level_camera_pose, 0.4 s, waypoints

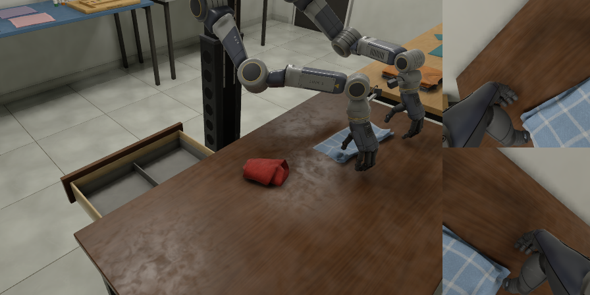R 415 661 849, -20 94 27, 58 33 -74, 66, tips 15 6 124, 21 87 126, 4 88 125, -12 87 122, -28 87 110. L 619 662 1012, -20 94 27, -57 -33 75, 66, tips 15 -6 125, 21 -87 125, 4 -87 125, -13 -88 122, -27 -87 110. Base. Camera 835, -1 59 81, 100 1 0
R604665462480594527558533426066t500500500i500500500m500500500r500500500l500500500 L655665503480594527443467575066t500500500i500500500m500500500r500500500l500500500 B500500500

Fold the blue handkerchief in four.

R605659468487598513577519439067i500501500r500501500l500504499 L651659500490598516461482590067r499500500l500497499
